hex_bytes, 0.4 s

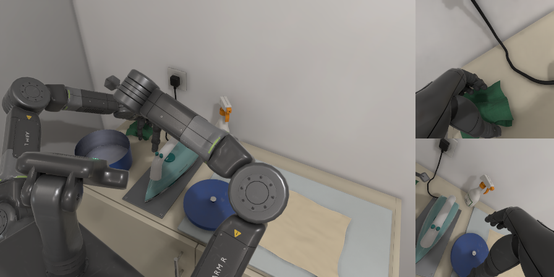R -77 538 595, 0 100 0, 58 0 81, 96, tips 15 -12 123, 21 106 124, 4 106 125, -13 107 122, -28 104 102. L -227 833 948, 0 100 1, -27 1 -96, 74, tips 14 -5 126, 21 -90 127, 4 -98 126, -13 -96 122, -27 -96 106. Camera 836, 3 68 74, 100 -4 0

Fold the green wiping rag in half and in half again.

8038078038008008000008008008008008008008008008008008008008008008007FF7FB7ED8008008003837F688E7F47FF7C17EF8007F38068018217FF802820816
